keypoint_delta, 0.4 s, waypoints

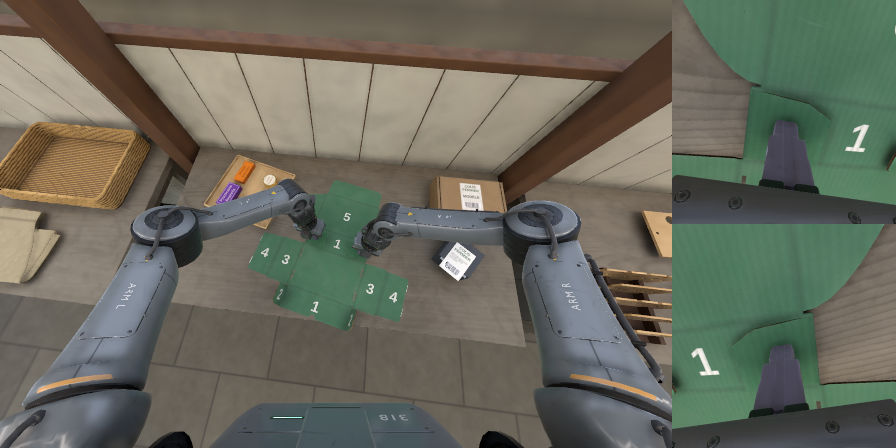R 95 822 213, -14 99 4, 94 14 -31, 0. L -77 821 272, 13 99 -5, 94 -14 -31, 0. Base. Head 0 69. Camera 841, 0 93 36, 100 0 0

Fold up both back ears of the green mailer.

R521442497485498498513502489 L489441501499500501499500501 B500500500
